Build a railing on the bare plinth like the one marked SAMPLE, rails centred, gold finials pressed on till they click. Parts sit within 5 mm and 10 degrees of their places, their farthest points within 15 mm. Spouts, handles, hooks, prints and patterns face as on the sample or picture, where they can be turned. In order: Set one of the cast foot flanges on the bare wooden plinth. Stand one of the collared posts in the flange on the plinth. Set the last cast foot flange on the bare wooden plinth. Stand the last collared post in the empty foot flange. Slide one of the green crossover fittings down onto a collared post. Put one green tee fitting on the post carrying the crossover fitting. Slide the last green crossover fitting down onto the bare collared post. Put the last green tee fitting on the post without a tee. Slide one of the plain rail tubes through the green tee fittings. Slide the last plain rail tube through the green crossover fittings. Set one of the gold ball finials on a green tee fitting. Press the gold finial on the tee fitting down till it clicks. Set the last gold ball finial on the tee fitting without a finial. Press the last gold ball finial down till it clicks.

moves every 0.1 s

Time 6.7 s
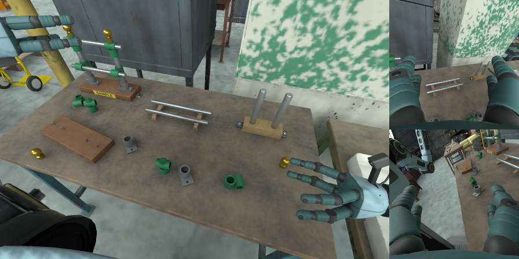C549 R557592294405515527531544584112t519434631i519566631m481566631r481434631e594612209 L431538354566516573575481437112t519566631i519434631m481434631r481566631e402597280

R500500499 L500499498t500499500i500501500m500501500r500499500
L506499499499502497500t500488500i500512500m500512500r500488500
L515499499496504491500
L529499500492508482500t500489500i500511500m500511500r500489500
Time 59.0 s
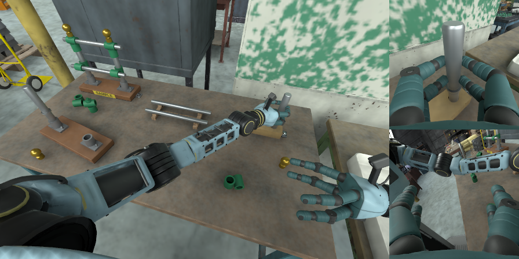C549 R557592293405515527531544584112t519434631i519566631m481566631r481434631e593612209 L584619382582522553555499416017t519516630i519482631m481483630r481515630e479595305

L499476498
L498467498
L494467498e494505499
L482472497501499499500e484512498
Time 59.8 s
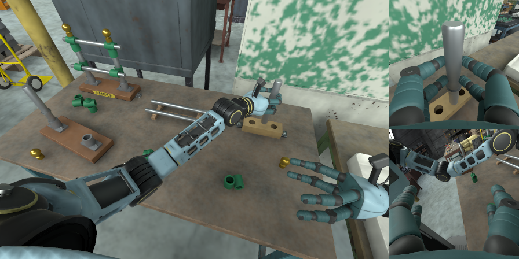C549 R557592293405515527531544584112t519434631i519566631m481566631r481434631e593612209 L568603380580521556557499418017t519516630i519482631m481484630r481515630e467605301

L431480493500497500500i500541471r500463475
L431481493501497500500e444512492
L430482493501497500500
L430483493501497500500
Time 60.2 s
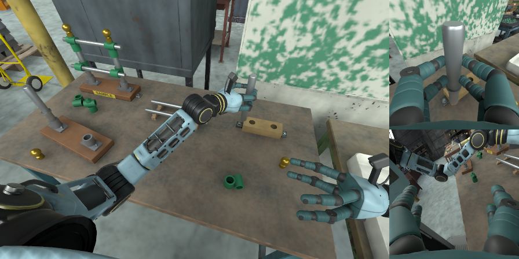C549 R557592293405515527531544584112t519434631i519566631m481566631r481434631e593612209 L545597378578521559560500420017t519516630i519482630m481484630r481515630e450610298

L430484492
L430485492500498500500
L430486492500498499500
L430487492500497499500
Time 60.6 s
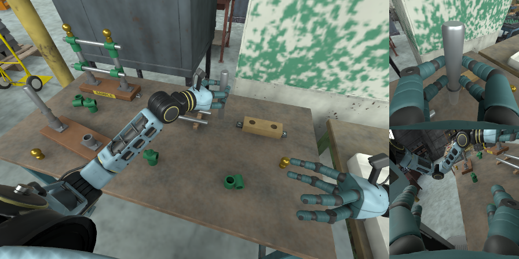C549 R557592293405515527531544584112t519434631i519566631m481566631r481434631e594612209 L525593375577521560562500421017t519516630i519482630m481484630r481515630e430609294

L430488493500497500500
L430490492500497500500
L430491492501497500500
L430493491501497500500
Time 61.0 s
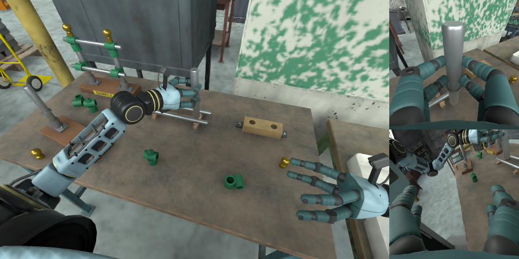C549 R557592293405515527531544584112t519434631i519566631m481566631r481434631e594612209 L499589373574521563565500424017t519516630i519482630m481484630r481515630e411603285

L430494491501497500500
L430496491500497500500
L430498491500497500500
L430500491500497500500
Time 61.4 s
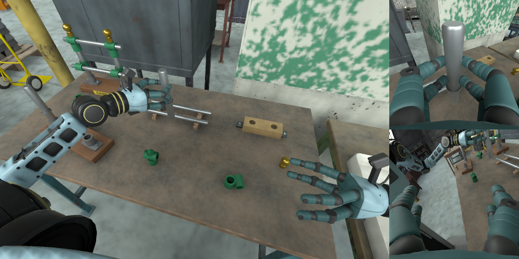C549 R557592294405515527531544584112t519434631i519566631m481566631r481434631e594612209 L479588370573521565567500426017t519516630i519482630m481484630r481515630e396593273

L429501491501497500500
L428503491501497500500
L428505490501496500500
L429507490
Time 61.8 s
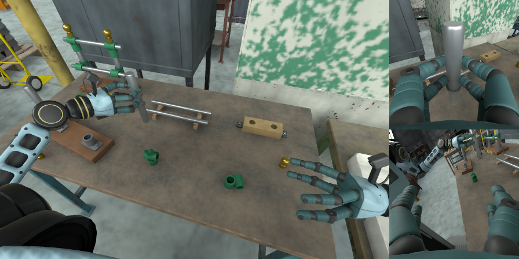C549 R557592294405515527531544584112t519434631i519566631m481566631r481434631e594612209 L453589367570521568569500428017t519516630i519482630m481484630r481515630e396595258

L429509489500496500500
L429510489
L429511489500496499500
L429511489
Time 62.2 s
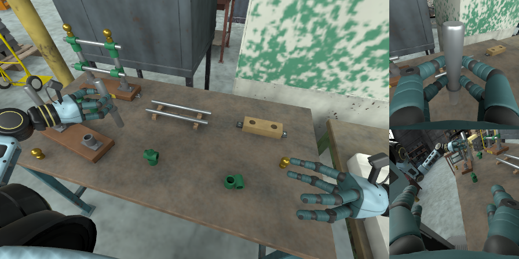C548 R558592294405515527531544584112t519434631i519566631m481566631r481434631e594612209 L429593364568521570572500430017t519516630i519482630m481484630r481515630e400599251

L429512488501496499500e501500494
L432512488500497500500
L436512488500496500500
L449511491
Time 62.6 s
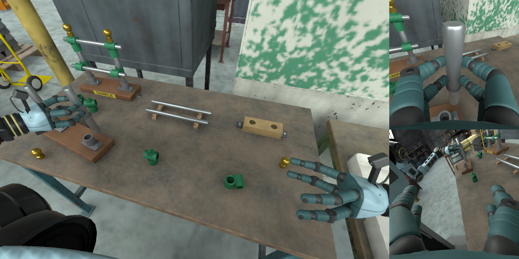C548 R558592294405515527531544584112t519434631i519566631m481566631r481434631e594612209 L408597360566520572574500433017t519516630i519482630m481484630r481515630e400599250

L464510493
L480507496
hold
Li500542470m500539473
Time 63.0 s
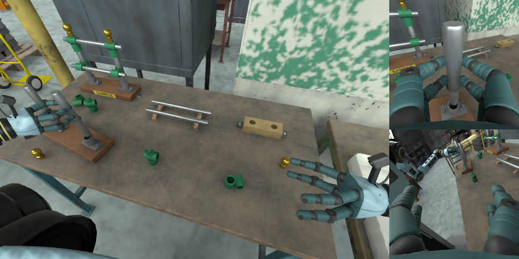C549 R558592294405515527531544584112t519434631i519566631m481566631r481434631e594612209 L401599359565520573575500433017t519516630i519482630m481484630r481515630e399598251

hold
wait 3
L502500499
hold
hold
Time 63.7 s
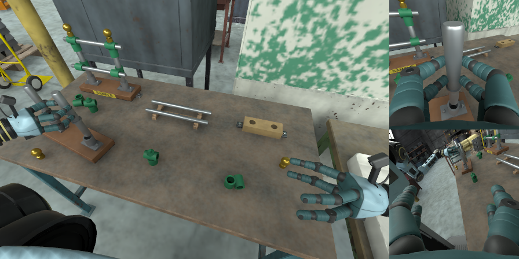C548 R558592294405515527531544584112t519434631i519566631m481566631r481434631e594612209 L401600359565520573575500434017t519516630i519483630m481484630r481515630e400598251

hold
hold
L501498499499500503500
L501497500497500505500
hold
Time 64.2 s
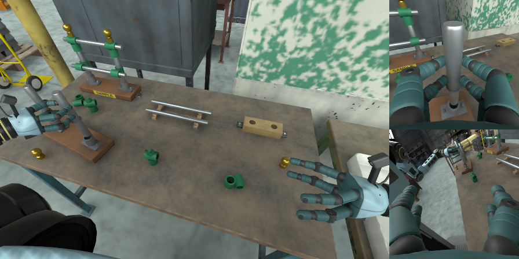C548 R558592294405515527531544584112t519434631i519566631m481566631r481434631e594612209 L401600359564523573575501434017t519516630i519483630m481484630r481515630e399598251

hold
hold
hold
L501500498
L501502498
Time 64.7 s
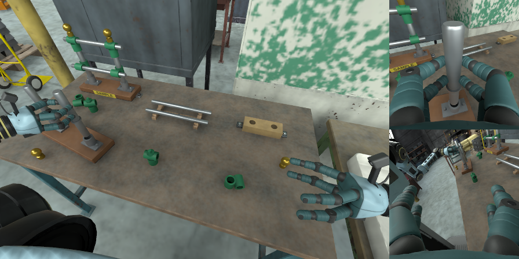C548 R558592294405515527531544584112t519434631i519566631m481566631r481434631e594612209 L401599359564525573575501434017t519516630i519483630m481484630r481515630e398597251

L501504498
L501506499
L501506499
L501507499
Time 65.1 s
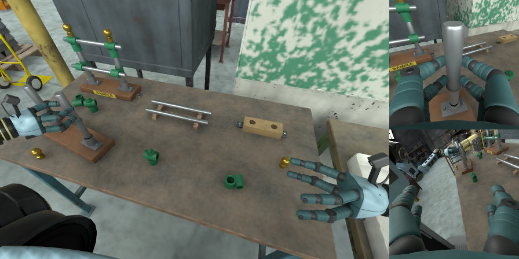C548 R558592294405515527531544584112t519434631i519566631m481566631r481434631e594612209 L401601359564525573575501434017t519516630i519483630m481484630r481515630e399597251

L500506498
L500507498t499475487i500542469r500463476
L500507498
L501507499
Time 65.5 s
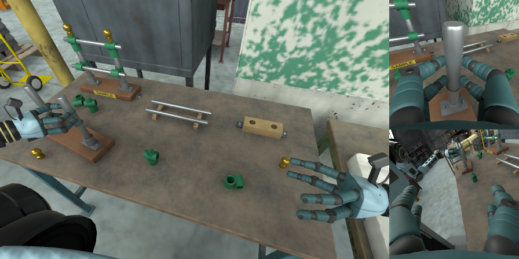C548 R558592294405515527531544584112t519434631i519566631m481566631r481434631e594612209 L401604359564525573575501434017t518516630i519483630m481484630r481515630e399598251

L501506499
L501506499
L500506499
L500506499
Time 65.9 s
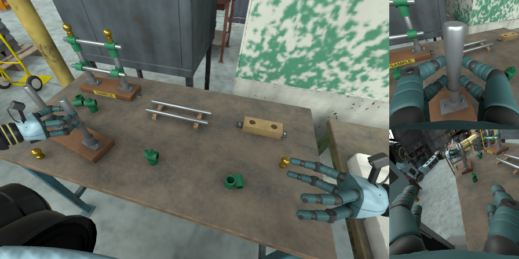C548 R558592294405515527531544584112t519434631i519566631m481566631r481434631e594612209 L401607359564525573575501434017t518516630i519483630m481484630r481515630e400599251

L500506499
L501507499
L501507499
L500507499
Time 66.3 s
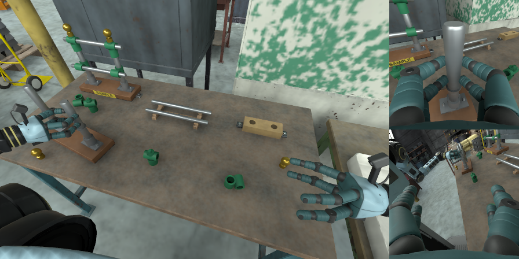C548 R558592294405515527531544584112t519434631i519566631m481566631r481434631e594612209 L401609359564525573575501434017t518516630i519483630m481484630r481515630e401600251

L500506498
L500506498
L501505498
L500503499
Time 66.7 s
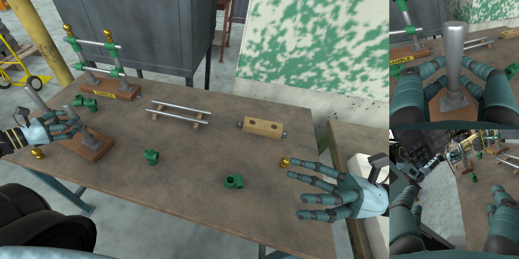C548 R558592294405515527531544584112t519434631i519566631m481566631r481434631e594612210 L401611359564525573575501434017t518516630i519483630m481484630r481515630e401600251

L500499499
hold
hold
hold
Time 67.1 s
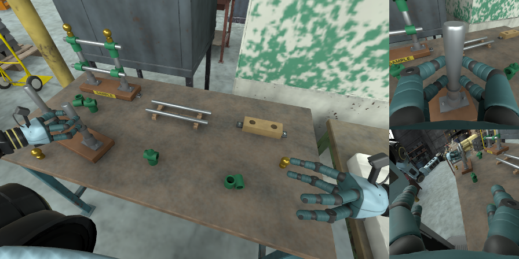C548 R558592294405515527531544584112t519434631i519566631m481566631r481434631e594612210 L401611359564525573575501434017t518516630i519483630m481484630r481515630e401600252

hold
hold
R499507504502497497500t500503500i500497500m500497500r500503500 Lt500478490i500538475m500535478r500467481
R497516510505494494500t500512500i500488500m500488500r500512500 Lt500490496i500518492m500516493r500485494
R495526518508491491500 Lt500501500i500499500m500499500r500501500
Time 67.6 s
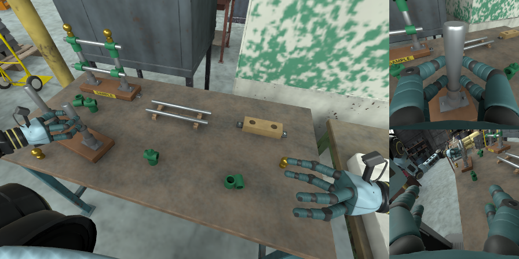C548 R557595296405518524529540587103t519441632i519560632m481560632r481440632e595612212 L401611359564525573575501434018t518517630i519482630m481483630r481516630e401600252

R493533522509489489500t500511500i500489500m500489500r500511500 Lt500503500i500497500m500497500r500503500
R493537526510487487500t500511499i500490499m500490499r500510499 Lt500504500i500495500m500495500r500504500
R492540527511487486500t500511500i500489500m500489500r500511500 Lt500511500i500490500m500489500r500512500
R492541528511487485500t500511500i500489500m500489500r500511500 Lt500511500i500490500m500488500r500512500
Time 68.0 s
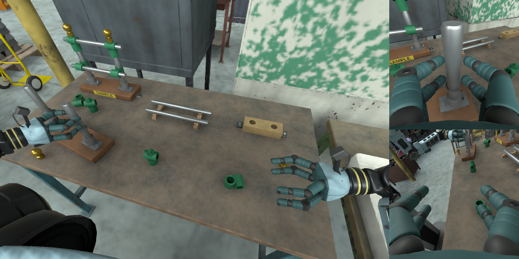C549 R554608304405529513520526594077t519454631i519547631m481547631r481453631e595611223 L401611359564525573575501434032t518524630i519475631m481476630r481523631e401600251

R492542528511487485500t500506500i500488500m500488500r500512500 L499499497t500508501i500493501m500492501r500509501
R491542528511487485500t500505500i500496500m500496500r500504500 L494496491
R491543529511487486500t500505500i500496500m500496500r500504500 L488493482499500501500
R490544529511487486500t500503500i500496500m500496500r500504500 L485491471498501502500
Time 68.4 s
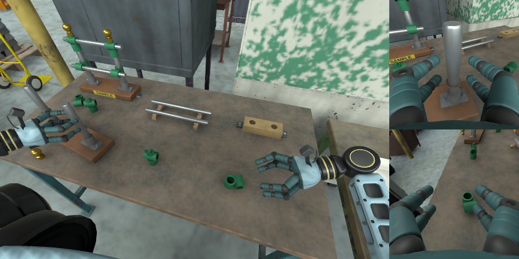C549 R551622314409542502508511599063t519461631i519540631m481540631r481460631e593608235 L398610356564526573575501434043t518530631i519470631m481470631r481530631e401600250

R490543528511488486500t500511499i500482498m500482498r500518498 L489489463497502504500
R491536524509490488500t500504499i500494499m500494499r500506499 L504485461496503505500
R493527519507493491500t500499500i500501500m500501500r500499500 L521480464495503506500
R496516511504496494500 L540475474493504507500e500486470
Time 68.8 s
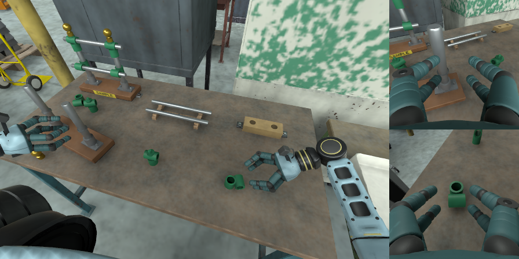C549 R549634321415552496497502600049t519466630i519532631m481532631r481468631e590605247 L399606345564532570574502432043t518530631i519470632m481470631r481530631e402597240

L553471487493505508500e495484480
Rt500499500 L560471502493505508500e491488498
L562473514493505508500e488493516
L561478525493505507500
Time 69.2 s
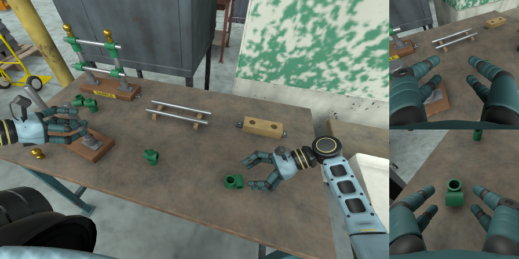C548 R548636323416555496496501600058t519463631i519537631m481537631r481463631e589604249 L416598344563544564570503429043t518530631i519470632m481470631r481530631e399593237

L559483533493505507500
L556489539493505508500
L553495543493505508500
L550502547493504508500
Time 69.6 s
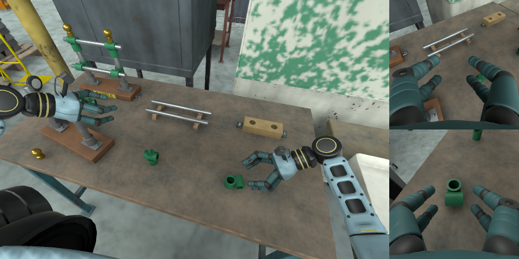C549 R548636323416555496496501600058t519463631i519537631m481537631r481463631e589604248 L437594358562556555565502424043t518530631i519470632m481470631r481530631e391587253

L547508549493504508500e483457571
L543515551493504508500
L540520551493504509500
L535525550494504509500
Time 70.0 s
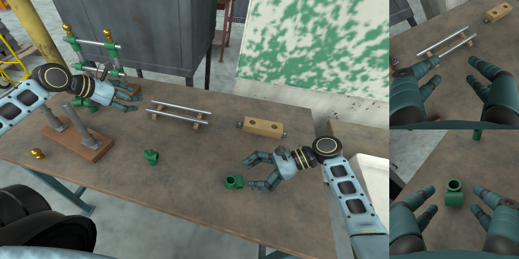C549 R548636323416555496496501600058t519463631i519537631m481537631r481463631e589604248 L452600375559566545560500420043t518530631i519470632m481470631r481530631e387572277

L529528548494503509500
L519526540495502507500
L512521531497501506500
L507513519
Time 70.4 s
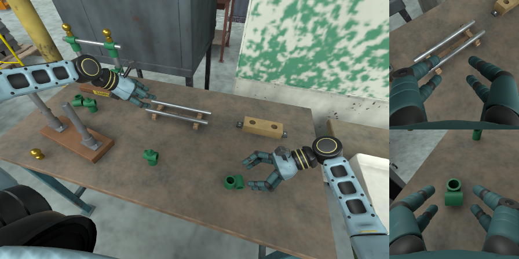C549 R548636322416555496496501600058t519463631i519537631m481537631r481463631e589604247 L458608387556573539558500418043t518530631i519470632m481470631r481530631e394547298

hold
hold
hold
hold
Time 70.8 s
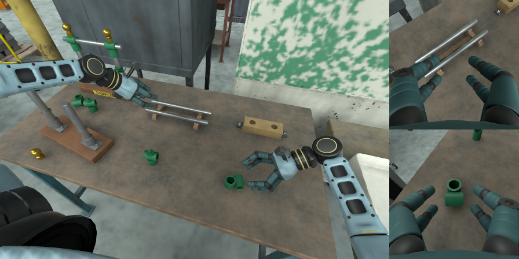C549 R548635322416555496496501600058t519463631i519537631m481537631r481463631e589604248 L459609389555574539558501418043t518530631i519470632m481470631r481530631e397544302

hold
hold
hold
R500499498
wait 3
R493504498501500501500
R485510497
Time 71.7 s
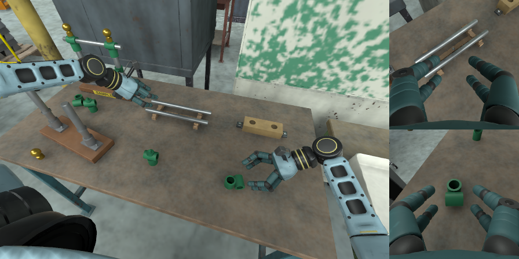C549 R547636322416555496496500600058t519463631i519537631m481537631r481463631e589604247 L459609389555574540558501418043t518530631i519470632m481470631r481530631e397544302

R477515497
R473517497
R474516498
R478514498
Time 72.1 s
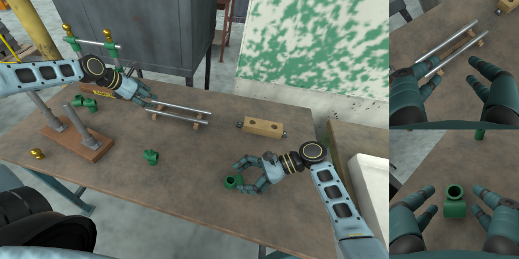C549 R540640322416554497496500600058t519463631i519537631m481537631r481463631e585607247 L459609389555574540558501418043t518530631i519470632m481470631r481530631e397544302

R487509498
R494504498
hold
hold
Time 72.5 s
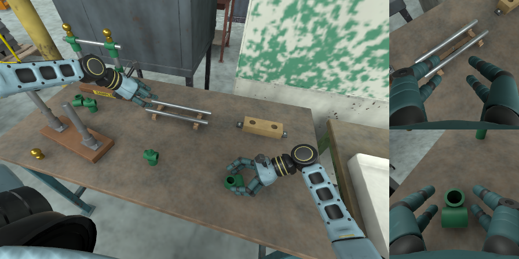C549 R536643322416554497496500600058t519463631i519537631m481537631r481463631e583608247 L459609389555574540558501418043t518530631i519470632m481470631r481530631e397544302

hold
Rm500487500r500513500
Rm500485499r500515499
Rm500482497r500518497
Rm500483496r500517496
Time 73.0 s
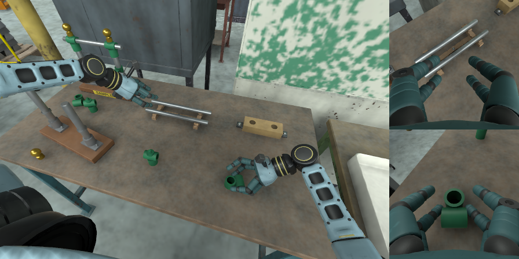C549 R536643322416554497496500600058t519463631i519537631m481526631r481474631e583608247 L459610389555574540558501418043t518530631i519470632m481470631r481530631e397544302

Rm500483495r500517495
Rm500483495r500517495
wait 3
R501493499501501500500
R504486499501503500500
R510475499500508500500
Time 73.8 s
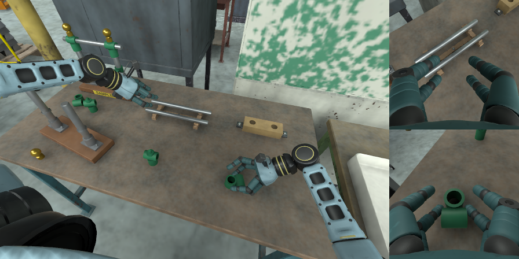C549 R536642322416554498497499600058t519463631i519537631m481526631r481475631e584608246 L459610389555574540558501418043t518530631i519470632m481470631r481530631e397544302

R517466498500513500500
R522461498500518500500
R524459498500521500500
R523461498500523501500
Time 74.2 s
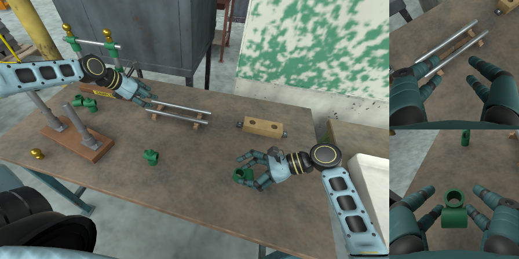C549 R541632322417555510512499599058t519463631i519537631m481525631r481475631e588609238 L459609389555574539558501418043t518530631i519470632m481470631r481530631e397544302

R522464499500523501500
R520467499500523501500
R518469499500523501500
R517470498500524501500
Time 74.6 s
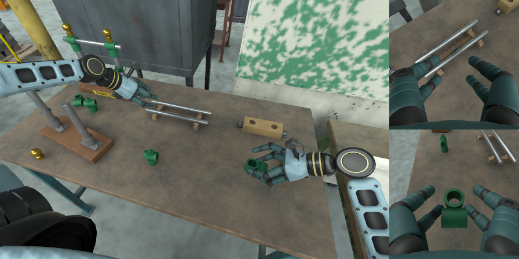C549 R549619323424555535541500591058t519463631i519537631m481525631r481475631e592611230 L459609390555574539558501418043t518530631i519470632m481470631r481530631e397544302

R516472498500524501500
R516473498500524500500
R515475499501523500500
R514475499501523500500
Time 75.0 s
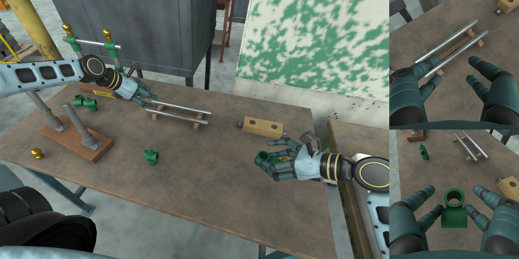C549 R555610323436555554565500576058t519463631i519537631m481525631r481475631e593611224 L459609390555574539558501418043t518530631i519470632m481470631r481530631e397544302

R513476499501523501500
R512477499500523501500
R511480499500521501500
R508486499500514500500
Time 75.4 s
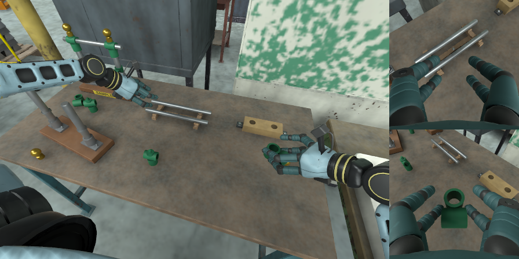C549 R559602324452554569582500557058t519463631i519537631m481525631r481475631e593612221 L459609390555574540558501418043t518530631i519470632m481470631r481530631e397544302

R504493498501507500500
hold
hold
R501499499
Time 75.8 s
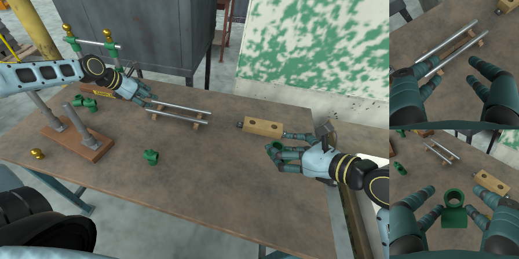C549 R560601324457554572586500552058t519463631i519537631m481525631r481475631e592613220 L459609390555574540558501418043t518530631i519470632m481470631r481530631e397544302

R501499499500500500500
B500501500
B498505499
B496510497
